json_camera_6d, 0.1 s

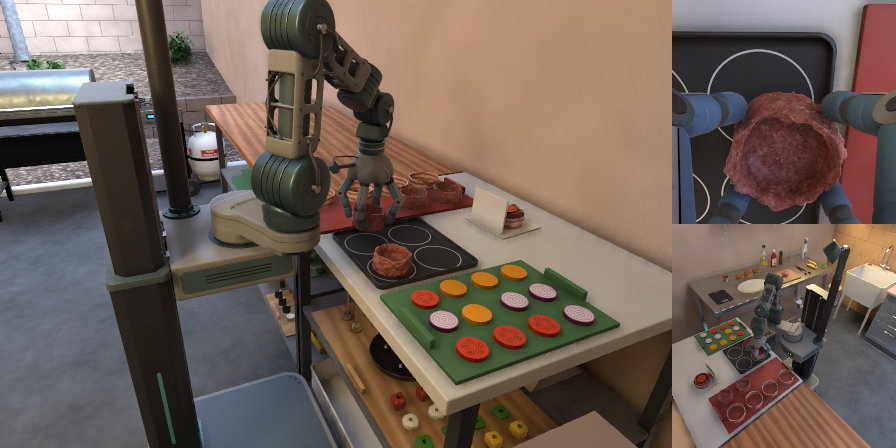R 82 -24 1092, -1 90 44, 36 -41 83, 83, tips 0 -50 157, 51 0 158, 0 52 158, -50 0 158. Base. Camera 527, 1 -90 -44
{"arm": {"position": [0.082, -0.024, 1.092], "rotation": [-0.931, -0.167, 0.325, 0.365, -0.412, 0.835], "gripper": 0.083, "thumb": [0.000, -0.050, 0.157], "index": [0.051, 0.000, 0.158], "middle": [0.000, 0.052, 0.158], "ring": [-0.050, 0.000, 0.158]}, "base": [0.000, 0.000, 0.000]}

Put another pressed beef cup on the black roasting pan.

{"arm": {"position": [0.077, -0.003, 1.074], "rotation": [-0.931, -0.167, 0.326, 0.366, -0.406, 0.837], "gripper": 0.069, "thumb": [0.000, -0.046, 0.157], "index": [0.045, 0.000, 0.157], "middle": [0.000, 0.045, 0.157], "ring": [-0.044, 0.000, 0.157]}, "base": [0.000, 0.000, 0.000]}
